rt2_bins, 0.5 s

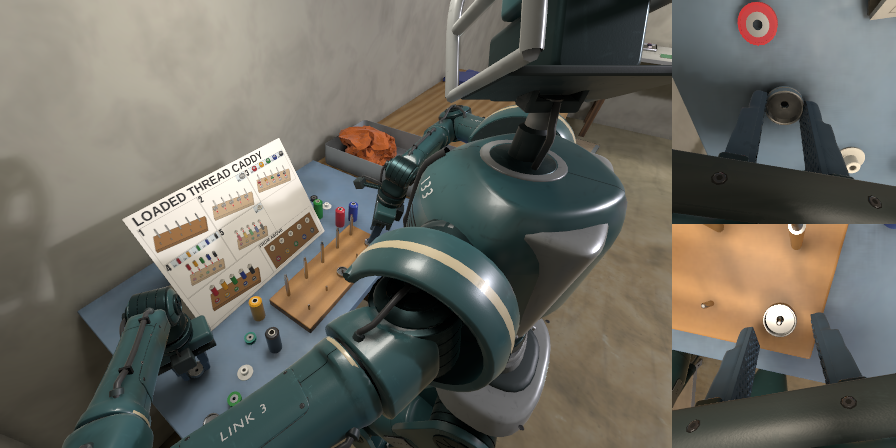R 297 -141 62, 20 10 -97, 42 -91 -1, 44. L 397 371 24, 0 0 -100, -36 -93 0, 29. Base. Camera 13 424 656, 44 -60 -67, -81 -59 0

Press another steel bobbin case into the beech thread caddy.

0 182 85 159 126 143 145 153 107 69 146 128 128 128 216 128 128 128
